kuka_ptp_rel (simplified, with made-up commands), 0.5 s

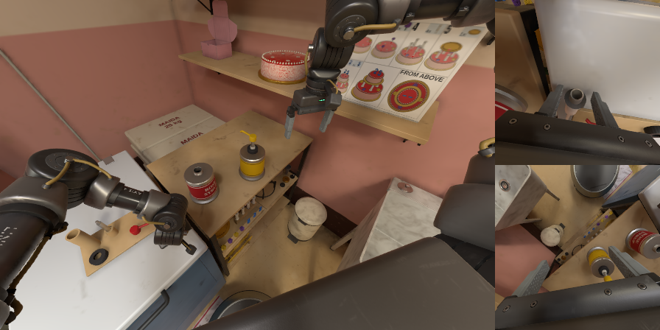R joints 139 38 -126 110 -75 34 154, 481 -314 414, 0 0 -100, 0 100 0, 110. L joints 84 7 -133 110 -67 -40 -139, 459 178 26, 39 18 -90, -41 91 0, 52. Torso joints 881. Camera 127 -23 707, 66 -20 -73, -29 -96 0

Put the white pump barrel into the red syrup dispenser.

R: PTP_REL {A1 -0.01, A2 -0.04, A3 0.03, A4 0.01, A5 0.00, A6 0.01, A7 0.05}
L: PTP_REL {A1 0.11, A2 0.02, A3 0.01, A4 0.11, A5 -0.05, A6 0.04, A7 0.06}
L: GRIP(15.8)
